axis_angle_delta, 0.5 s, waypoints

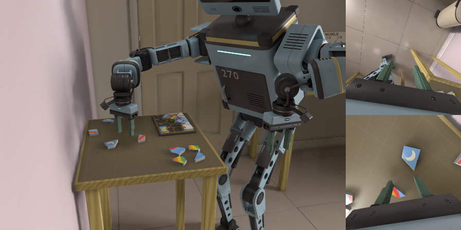R 595 -196 52, -1 0 -100, 27 -96 0, 56. L 340 338 94, 0 0 -100, 91 -41 0, 52. Base. Camera 1185 766 542, -62 -70 -35, -75 66 -1

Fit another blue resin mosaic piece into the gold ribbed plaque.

right position: 6.0 -1.6 -1.6; rotation: -0.01 -0.01 -1.00 26.1
left position: 0.0 0.0 0.0
base: 0.0 0.0 0.0
